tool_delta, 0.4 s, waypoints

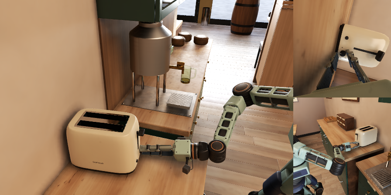R 1 672 700, -97 16 18, -22 -87 -44, 33. Camera 711, 0 51 86, 100 -1 0

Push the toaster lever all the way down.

R502502492503500500500
